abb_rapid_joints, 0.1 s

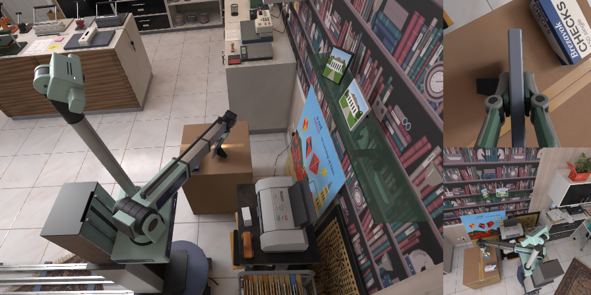R joints -61 78 182 182 16 -104 -3, 339 650 822, -43 -25 -86, -84 47 28, 11. Torso joints 698. Base. Camera 490 -423 2116, -7 63 -77, 100 0 -10
MoveAbsJ [-61.2,78.1,182.3,182.3,15.5,-104.1,-2.8], vmax, fine, tool0;
g_MoveTo 11.4;
Set_torso [698.4];
Set_base [0.0,0.0,0.0];

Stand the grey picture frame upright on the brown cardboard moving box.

MoveAbsJ [-61.2,76.7,184.7,184.7,15.5,-103.3,-3.6], vmax, fine, tool0;
g_MoveTo 0.2;
Set_base [-0.2,0.0,0.0];
